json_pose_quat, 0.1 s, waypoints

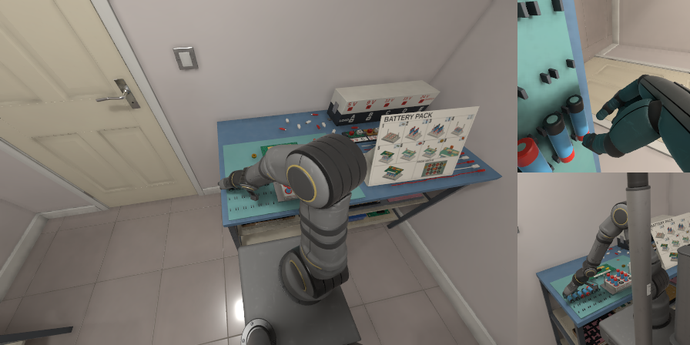R 444 192 46, 67 -13 -73, 0 98 -17, 12, tips 13 22 105, 13 57 105, 5 36 62. Base. Camera 19 145 652, 59 -11 -80, -18 -98 0
{"arm": {"position": [0.444, 0.192, 0.046], "rotation": [0.357, -0.031, 0.930, -0.081], "gripper": 0.012, "thumb": [0.013, 0.022, 0.105], "index": [0.013, 0.057, 0.105], "middle": [0.005, 0.036, 0.062]}, "base": [0.000, 0.000, 0.000]}

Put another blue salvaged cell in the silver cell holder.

{"arm": {"position": [0.440, 0.192, 0.048], "rotation": [0.362, -0.031, 0.928, -0.077], "gripper": 0.013, "thumb": [0.013, 0.021, 0.105], "index": [0.013, 0.057, 0.106], "middle": [0.005, 0.037, 0.062]}, "base": [-0.001, 0.000, 0.000]}
